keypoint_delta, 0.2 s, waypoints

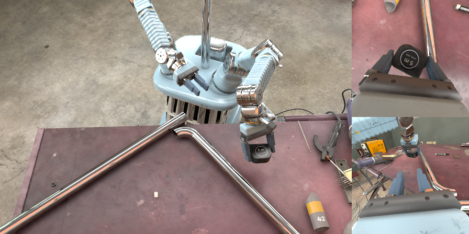R 51 1054 926, 62 10 -78, -77 -9 -63, 36. L 246 1095 654, 20 84 -50, -93 0 -37, 85. Camera 1202, -4 80 60, 100 5 0

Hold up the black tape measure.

R550510467468501470472505492 L483496493528498495508498517
